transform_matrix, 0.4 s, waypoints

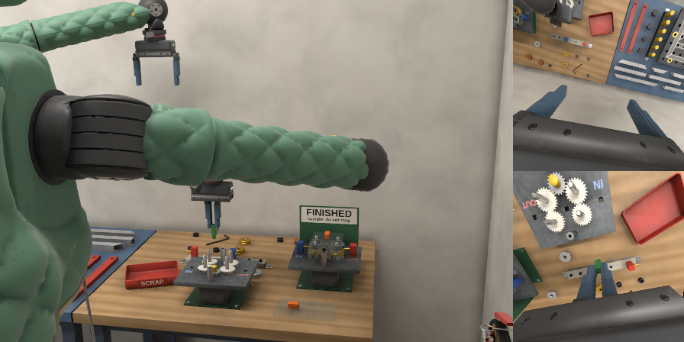R 723 -223 157, 0 0 -100, 1 100 0, 11. L 900 -17 540, 0 0 -100, 0 100 0, 110. Base. Camera -766 -657 718, 95 19 -26, 19 -98 -3
right matrix: -1.000 0.007 0.005 0.723 0.007 1.000 0.002 -0.223 -0.005 0.002 -1.000 0.157; gripper: 0.011
left matrix: -1.000 0.000 -0.001 0.900 0.000 1.000 0.002 -0.017 0.001 0.002 -1.000 0.540; gripper: 0.110
base: 0.000 0.000 0.000

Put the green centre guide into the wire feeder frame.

right matrix: -1.000 0.007 -0.003 0.638 0.007 1.000 0.000 -0.254 0.003 0.000 -1.000 0.175; gripper: 0.000
left matrix: -1.000 0.000 -0.001 0.900 0.000 1.000 0.002 -0.017 0.001 0.002 -1.000 0.539
